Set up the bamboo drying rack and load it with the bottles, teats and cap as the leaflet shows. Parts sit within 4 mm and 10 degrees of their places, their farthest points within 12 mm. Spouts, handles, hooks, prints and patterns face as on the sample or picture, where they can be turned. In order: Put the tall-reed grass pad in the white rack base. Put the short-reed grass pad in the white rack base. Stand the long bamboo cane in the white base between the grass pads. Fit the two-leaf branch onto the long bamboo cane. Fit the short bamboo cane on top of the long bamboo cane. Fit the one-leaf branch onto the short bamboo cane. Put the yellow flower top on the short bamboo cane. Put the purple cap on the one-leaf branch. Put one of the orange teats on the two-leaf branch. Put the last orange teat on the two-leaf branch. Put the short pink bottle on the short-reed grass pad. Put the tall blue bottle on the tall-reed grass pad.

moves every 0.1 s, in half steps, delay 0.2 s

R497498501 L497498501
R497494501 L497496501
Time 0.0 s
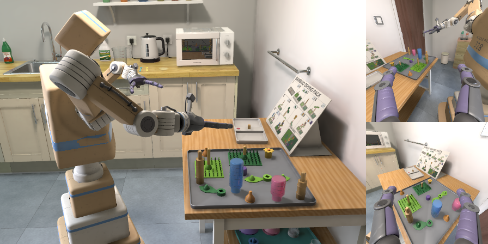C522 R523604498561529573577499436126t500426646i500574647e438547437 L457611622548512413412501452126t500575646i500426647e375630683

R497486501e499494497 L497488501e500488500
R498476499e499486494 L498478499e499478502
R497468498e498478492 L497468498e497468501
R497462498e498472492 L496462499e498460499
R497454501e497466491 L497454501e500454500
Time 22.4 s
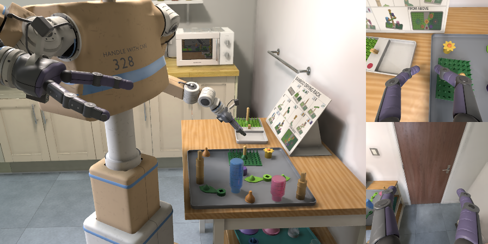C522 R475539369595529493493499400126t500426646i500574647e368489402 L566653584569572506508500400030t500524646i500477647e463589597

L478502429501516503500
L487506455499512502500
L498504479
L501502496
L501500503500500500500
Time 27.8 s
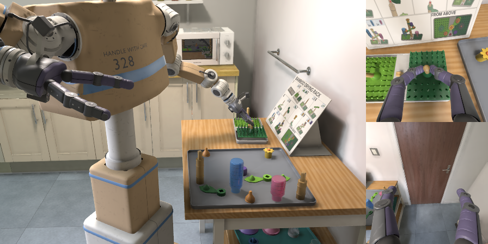C522 R475539369595529493493499400126t500426646i500574647e368489402 L583656618567574495492500400007t500512645i500488646e486580615

hold
L497498501503500502500
L497500501511500505500
L497502501513502506500
L498506499510502507500
L499508497508500506500
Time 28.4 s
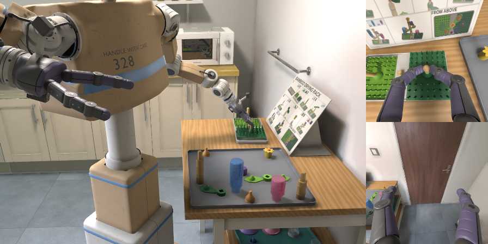C522 R475539369595529493493499400126t500426646i500574647e368489402 L583656618565576498492505400007t500512645i500488646e486580615

L503504495
L506500492502500501500
L506500492
L505500493
L501504498
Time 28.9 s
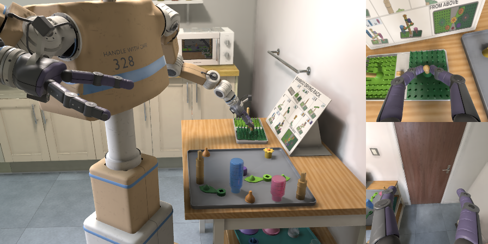C522 R475539369595529493493499400126t500426646i500574647e368489402 L584658617562578502492509401007t500512645i500488646e488581614

L497508501498500499500
L496510502493500495500
L495510504493500493500
L494508505493500493500
L494506505492500494500
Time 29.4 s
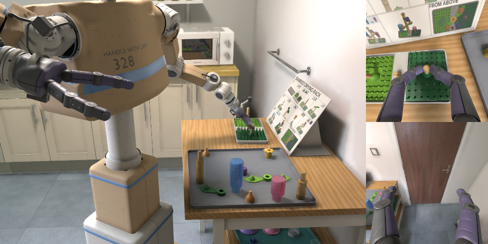C522 R475539369595529493493499400126t500426646i500574647e368489402 L584661617564577500492507401007t500512645i500488646e489582613

L494506505493500495500
L494506505496500495500
hold
hold
Lt500485494i500524488
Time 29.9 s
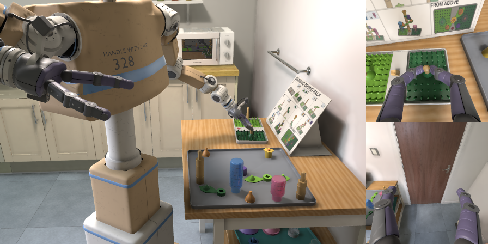C522 R475539369595529493493499400126t500426646i500574647e368489402 L583663618567574496492502400007t500512645i500488646e488583612

hold
Lt500491496i500515493
Lt500498499i500503499
Lt500502500i500498500
Lt500504500i500496500
Lt500506500i500494500
Lt500507500i500494500
Lt500504500i500496500
hold
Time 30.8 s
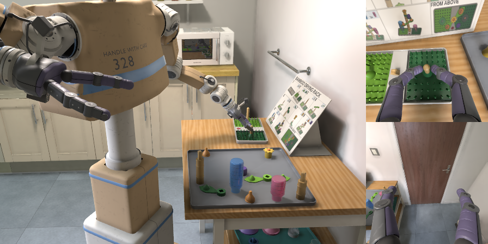C522 R475539369595529493493499400126t500426646i500574647e368489402 L583663618568574496492502400018t500517646i500483646e488583612

hold
hold
L486492500
L466484496500502500500
L448476477497508501500
L441472455497518501500t500504500i500497500e439478519
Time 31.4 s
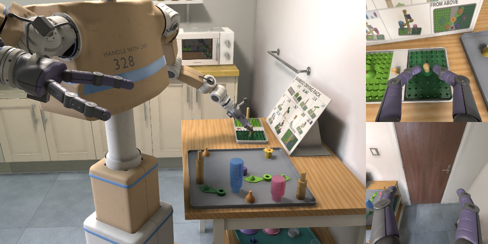C522 R475539369595529493493499400126t500426646i500574647e368489402 L582662618568574496492502400023t500520646i500480646e487583612

L440472432500526500500e444476518
L446476417500530500500
L452480411499532502500
L453480409499534502500
L454480412497534501500
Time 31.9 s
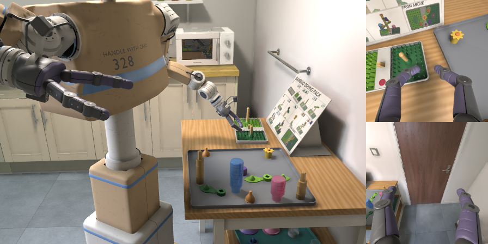C522 R475539369595529493493499400126t500426646i500574647e368489402 L566656602565574483472502404030t500524646i500477647e472578616

L449482412497534501500
L447480410500534500500
L448480413500532500500e485486507
L445480414497532501500
L444478415497532501500
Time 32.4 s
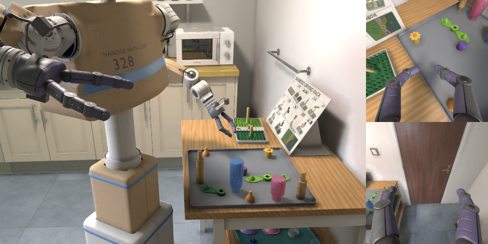C522 R475539369595529493493499400126t500426646i500574647e368489402 L552651578556575464445502417030t500524646i500477647e465575617

L443478417500532500500
L442478419500530500500
L439476419499530502500
L438474421497530501500
L438474424497530501500
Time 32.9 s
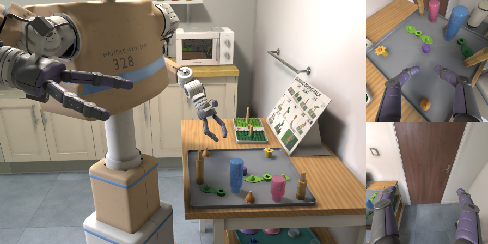C522 R475539369595529493493499400126t500426646i500574647e368489402 L536645555544575450424501435030t500524646i500477647e461572617

L438474424497530501500
L437474425500528500500
L443476434500524500500
L456484448499520502500
L472492464497512501500
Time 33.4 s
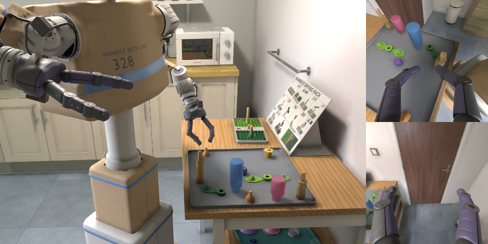C522 R475539369595529493493499400126t500426646i500574647e368489402 L519638534529574440409501458030t500524646i500477647e460574615

L486498481499506502500
hold
hold
L501498503
L502500501
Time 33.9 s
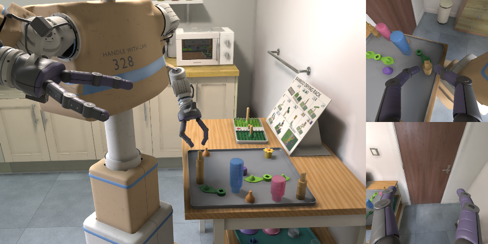C522 R475539369595529493493499400126t500426646i500574647e368489402 L513637527524574437406500465030t500524646i500477647e460576613

L503512495500502500500
L505526489
L507532486
L507532483t500495500i500505500
L506528485
L505522489t500495500i500505500
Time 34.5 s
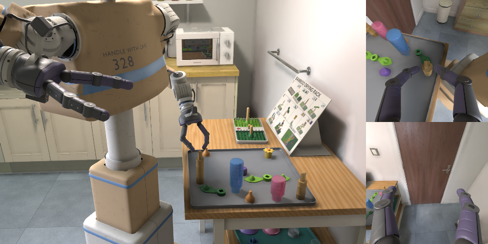C522 R475539369595529493493499400126t500426646i500574647e368489402 L514642524523574437406500466030t500524646i500477647e460580610

L503514495500502500500t500495500i500505500
Lt500495500i500505500
Lt500495500i500505500
Lt500495500i500505500
L499498502t500495500i500505500
